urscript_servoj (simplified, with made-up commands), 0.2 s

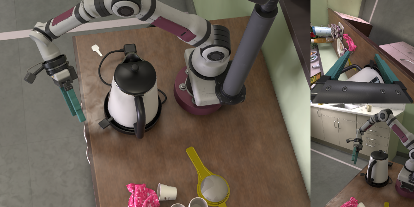R joints 11 50 84 12 97 99, 398 82 850, -26 72 -64, 22 -60 -77, 80. Camera 394 718 2199, -15 -42 -89, -98 19 7
servoj([0.1998, 0.8708, 1.4721, 0.2154, 1.6869, 1.7289])
rq_move(0)

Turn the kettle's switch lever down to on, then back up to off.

halt
